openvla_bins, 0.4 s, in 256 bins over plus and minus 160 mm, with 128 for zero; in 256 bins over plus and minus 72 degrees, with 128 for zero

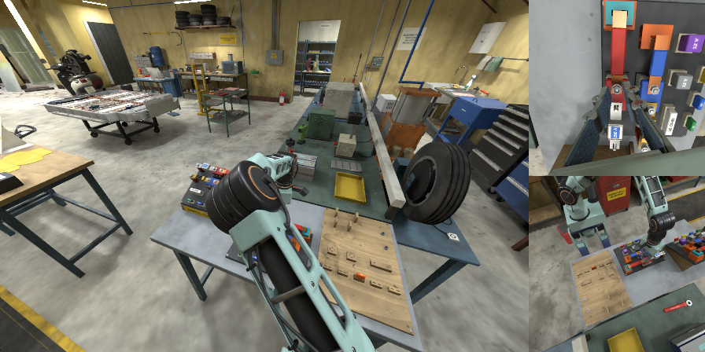R 72 178 770, 0 81 59, -7 59 -81, 22. Base. Camera 690, 0 -81 -59

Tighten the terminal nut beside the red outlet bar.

128 128 128 128 57 75 41 128 128 128
